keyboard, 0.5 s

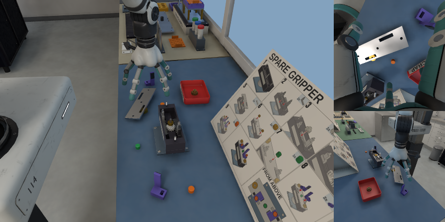R -67 463 714, 0 100 0, 99 0 -10, 158, tips 0 -90 146, 113 -36 129, 53 73 147, -52 73 147, -113 -36 129. Camera 548, 0 64 77, 100 0 0

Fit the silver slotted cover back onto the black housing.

> a18 f1 s3 e5 x13 thumb 0 13 1 middle -6 -8 0 ring 5 -8 0
